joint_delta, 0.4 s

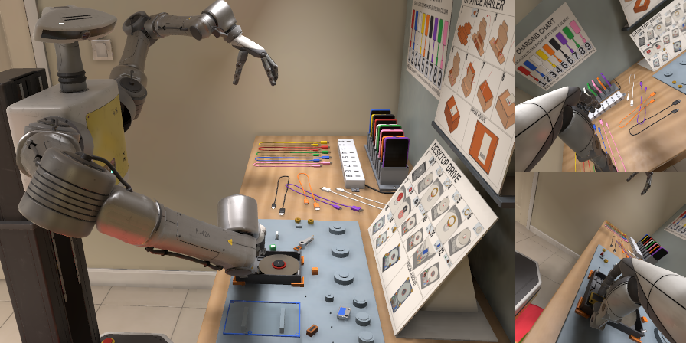R joints 80 80 -107 111 -37 30 100, 484 -203 41, 1 9 -100, 11 99 9, 6, tips 17 35 122, 19 67 125, 7 48 68, -11 47 60. L joints 61 119 -36 137 100 -65 47, 451 418 335, 0 0 -100, -100 0 0, 104, tips 9 10 133, 25 -112 135, 6 -113 135, -11 -113 131. Torso joints 643. Base. Camera 605 -1133 662, -9 92 -38, 100 9 -2

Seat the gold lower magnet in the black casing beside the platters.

R497498498501497489506494t502514494i502485493m500500501r500500500 L500499500499499499500500 B500500500
